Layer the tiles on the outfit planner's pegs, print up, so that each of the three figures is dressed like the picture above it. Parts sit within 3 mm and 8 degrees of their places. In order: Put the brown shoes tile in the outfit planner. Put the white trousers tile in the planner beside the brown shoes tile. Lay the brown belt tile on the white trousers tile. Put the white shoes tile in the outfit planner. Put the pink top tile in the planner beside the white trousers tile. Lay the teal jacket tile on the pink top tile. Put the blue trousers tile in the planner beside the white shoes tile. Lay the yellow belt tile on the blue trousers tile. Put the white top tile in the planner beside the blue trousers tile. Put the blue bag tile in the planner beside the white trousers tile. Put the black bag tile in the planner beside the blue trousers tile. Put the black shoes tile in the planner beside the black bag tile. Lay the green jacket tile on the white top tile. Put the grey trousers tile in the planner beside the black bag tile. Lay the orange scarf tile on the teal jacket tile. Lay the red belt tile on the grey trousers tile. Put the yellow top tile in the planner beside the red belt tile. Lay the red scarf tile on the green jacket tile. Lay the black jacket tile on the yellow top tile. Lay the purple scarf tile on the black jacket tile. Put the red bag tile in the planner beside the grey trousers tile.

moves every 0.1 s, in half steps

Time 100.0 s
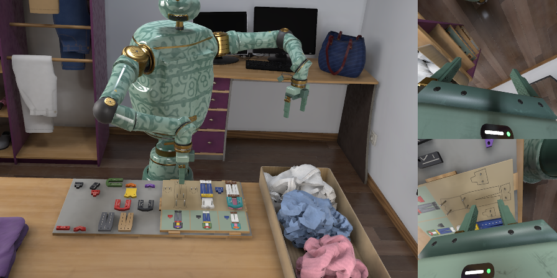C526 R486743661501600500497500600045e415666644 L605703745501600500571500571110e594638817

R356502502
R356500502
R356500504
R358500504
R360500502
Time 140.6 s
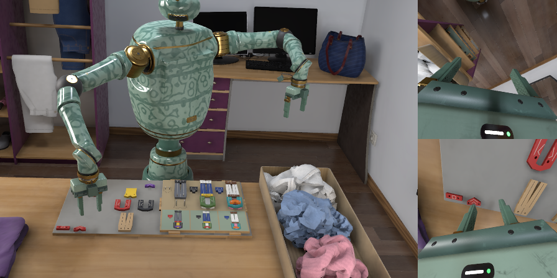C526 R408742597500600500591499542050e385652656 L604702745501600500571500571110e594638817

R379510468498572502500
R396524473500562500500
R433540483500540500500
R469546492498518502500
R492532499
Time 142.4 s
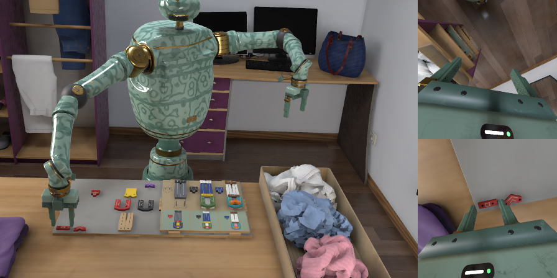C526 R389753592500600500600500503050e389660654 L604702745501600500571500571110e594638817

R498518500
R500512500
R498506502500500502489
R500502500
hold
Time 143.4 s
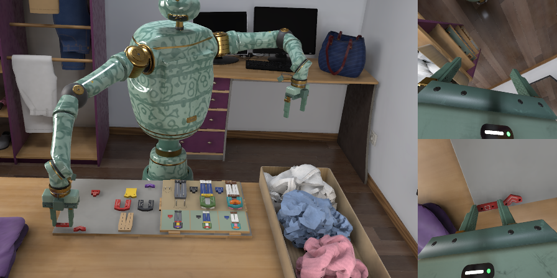C526 R389751592499600500600501503044e388657654 L604703745501600500571500571110e595638817

R565444536
R592464550
R606486557
R615500562
R617500562500500498500
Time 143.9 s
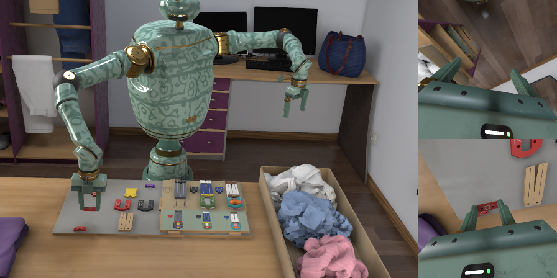C526 R413743605499600500600501503044e382649658 L604703745501600500571500571110e595638817

R615500562
R615500562
R615500562
R615500562
R615500562
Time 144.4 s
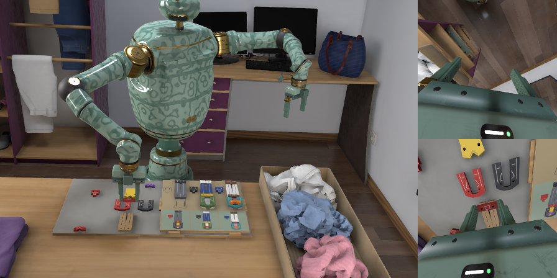C526 R444743623500600500600500504044e388654653 L604702745501600500571500571110e595638817

R615500560e556528470
R613500560e566530469
R613500560e576532471
R613502562500500498500
R606504559
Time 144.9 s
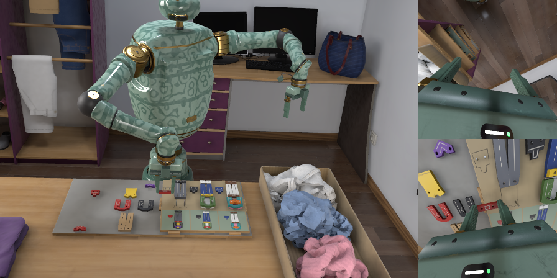C526 R475743639500600500600500504044e407663646 L605702745501600500571500571110e595637817

R575514543
R544522523
R517518511
R502510504
hold
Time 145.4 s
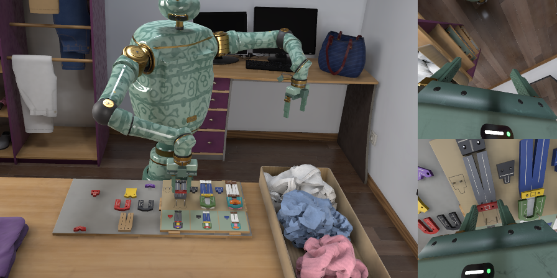C526 R486747646500600500600500504044e418668644 L604702745501600500571500571110e595638817

R500500500
hold
hold
R498500500
R498504500
R498508500
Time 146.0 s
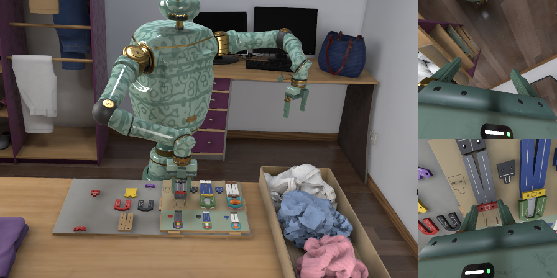C526 R486748646500600500600500504044e418669644 L605703745501600500571500571110e594638817

R498510500
R498514500
R500516500
R500510500
hold
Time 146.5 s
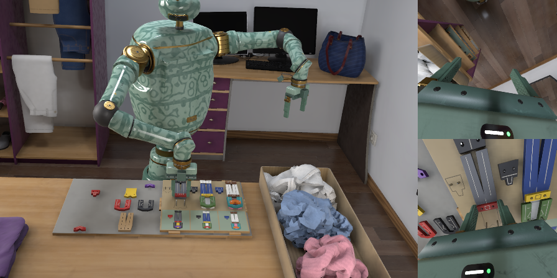C526 R486751646500600500600500504044e418670645 L605703745501600500571500571110e594638817

hold
R498500500500500500510
R498500500500500500507
hold
hold
R500488502
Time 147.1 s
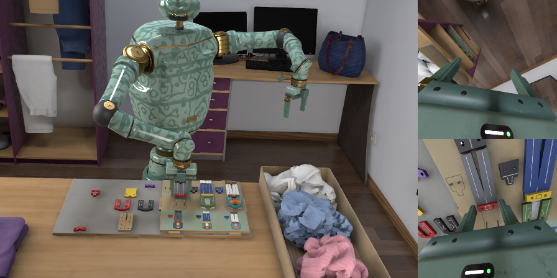C526 R486751646500600500600500504051e418670645 L605703745501600500571500571110e594638817

R500470502
R480460503
R446464508
R415476514500500500496
R391488520
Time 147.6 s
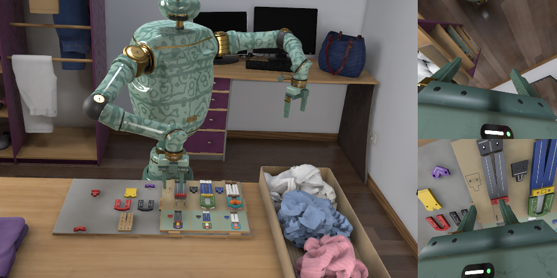C526 R476743647500600500600500504046e407664646 L605703745501600500571500571110e594638817

R381496520
R379500521
R383506520
R391516520
R417528516
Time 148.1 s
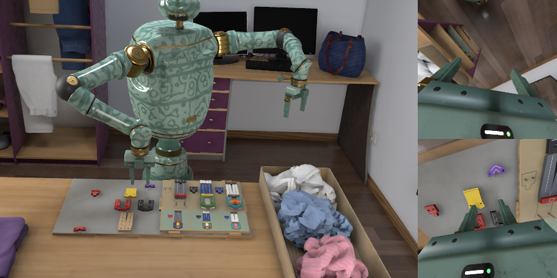C526 R444745652501600500600499504047e383651657 L604702745501600500571500571110e594638817

R455540509
R482536503
R496520500
hold
hold
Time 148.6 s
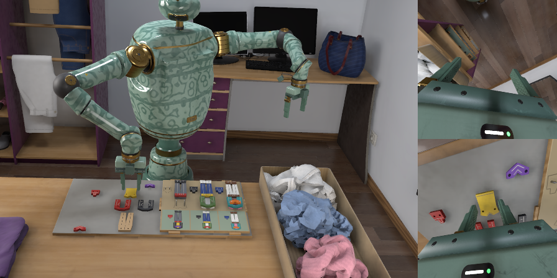C526 R438752653500600500600500504047e382651658 L605703745501600500571500571110e594638817

hold
hold
R500510502
R498520502
R498520502
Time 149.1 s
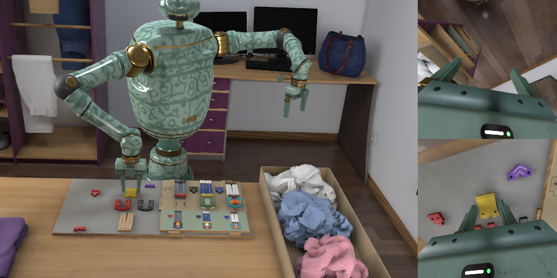C526 R438754654500600500600500504047e382653658 L604702745501600500571500571110e594638817

R500516500
R500508500
R500502500500500500488
hold
hold
hold
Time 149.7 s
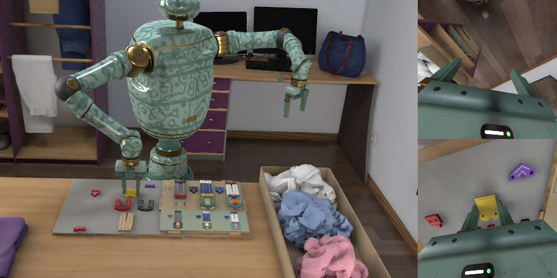C526 R438756654500600500600500504039e383654657 L604702745501600500571500571110e594638817

R500496500
R500476500
R506452498
R529436490
R559434480
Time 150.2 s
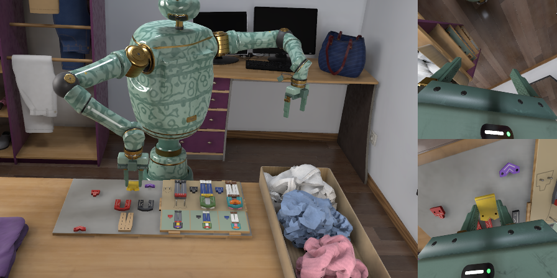C526 R442745652500600500600500504039e381651658 L604702745501600500571500571110e594638817

R588458468
R609484460e575546453
R619498456e595548449
R619498456e603540455
R617500460
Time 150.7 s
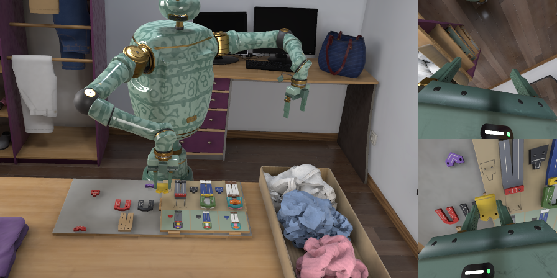C526 R472742641500600501600500504039e402661647 L605703745501600500571500571110e595638817

R608504462
R576514473
R541520485
R514516495
R500508500
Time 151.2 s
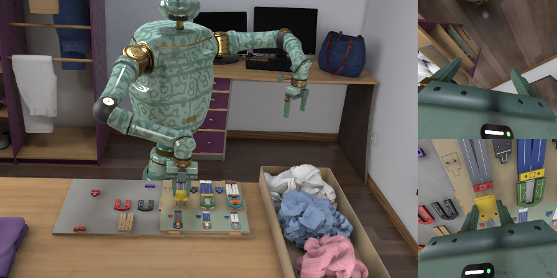C526 R487745636500600500600500504039e418667644 L604702745501600500571500571110e594638817

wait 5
R498500500
hold
hold
hold
R500502502
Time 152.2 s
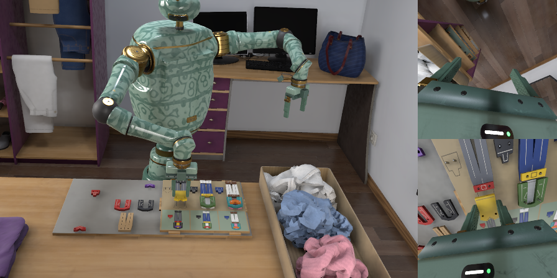C526 R486745636500600500600500504039e418667644 L605703745501600500571500571110e594638817

R500506502
R500510502
R500512502
R498522502
R498532500
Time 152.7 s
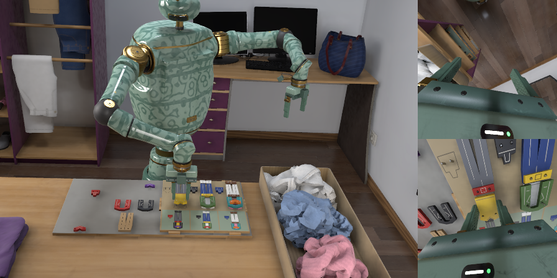C526 R486750637500600500600500504039e419669644 L605703745501600500571500571110e594638817

R500528500
R500518500
R500508500
hold
hold
R498502502500500500510
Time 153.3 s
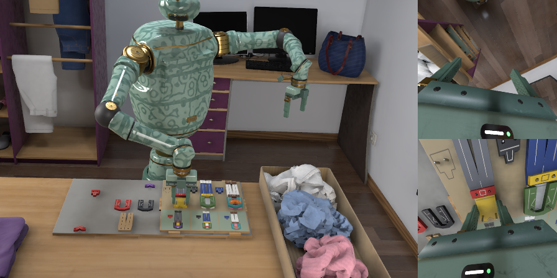C526 R486753637500600500600500504039e420671645 L604702745501600500571500571110e594638817

R498502502500500500508
R500500500
hold
R500494500
R500474500
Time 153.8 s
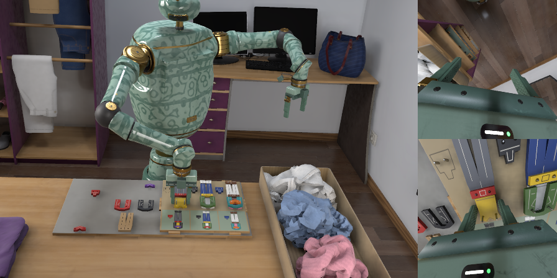C526 R486753637500600500600500504047e420671645 L605703745501600500571500571110e594638817

R494452498
R471450484
R442462468500498500500
R413478454500496500500
R392492443500494502500
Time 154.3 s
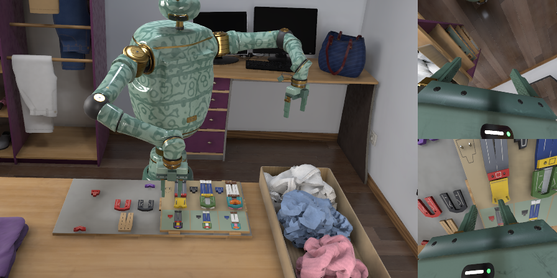C526 R475743630500600500600500505047e408663645 L605703745501600500571500571110e594638817

R383498440
R383500438500496500500
R383500438500494500500
R381500438
R381498438500496500500
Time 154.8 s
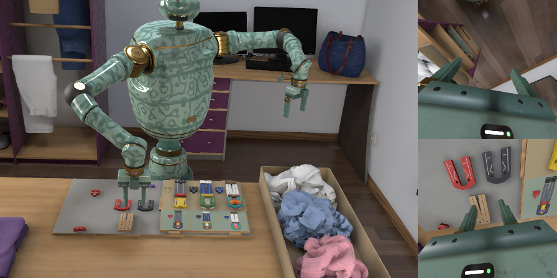C526 R444743613500600500600500510047e391656652 L604703745501600500571500571110e594638817

R384498440500494500500
R384500440500494502500
R385502440500496502500
R389508440500496500500
R398516447500496500500
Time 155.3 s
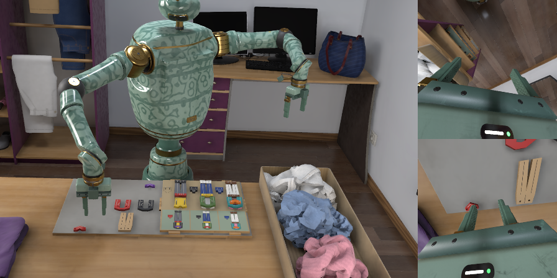C526 R416744598500600500599500513047e387654654 L604702745501600500571500571110e594638817

R431532465
R469542484498498502500
R492532497
R500514500
R500504502500498500500
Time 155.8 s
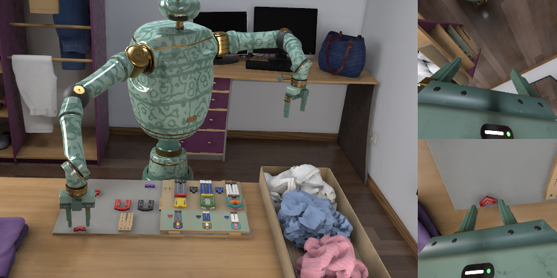C526 R403751591500600500599500515047e391660652 L605703745501600500571500571110e594638817

hold
hold
hold
hold
R500510500
R502520498
